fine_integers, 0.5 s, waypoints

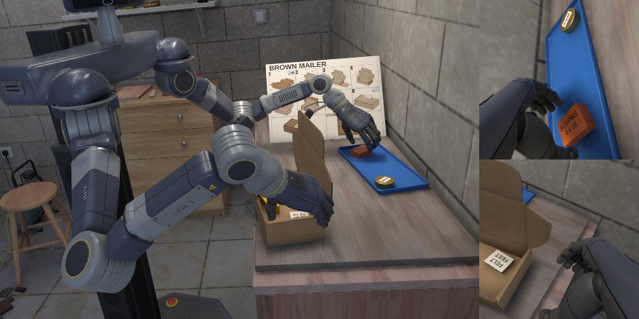R 504 -221 982, -19 39 -90, 91 41 -2, 72, tips 15 4 124, 21 91 125, 4 90 125, -12 91 122, -27 92 108. L 626 372 881, 27 29 -92, -74 68 0, 63, tips 15 -8 124, 21 -85 125, 4 -85 125, -12 -87 122, -27 -82 111. Base. Camera 616 -858 1390, -29 87 -41, 96 28 -9
50358,-22109,98168,-14897,-22970,-3174,7193,1480,351,12423,2075,9060,12533,410,9027,12499,-1242,9121,12183,-2726,9212,10817,62633,37218,88077,-11064,25216,2299,6257,1468,-775,12430,2072,-8522,12526,375,-8543,12544,-1234,-8673,12196,-2660,-8239,11096,0,0,0

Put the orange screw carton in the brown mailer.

50335,-22106,98182,-14893,-22968,-3185,7236,1491,321,12421,2071,9080,12532,413,9046,12500,-1239,9140,12182,-2721,9165,10847,62635,37213,85796,-11064,25211,2295,5595,1470,-1257,12432,2072,-8222,12526,376,-8309,12546,-1235,-8265,12196,-2768,-8597,10945,-15,-4,1
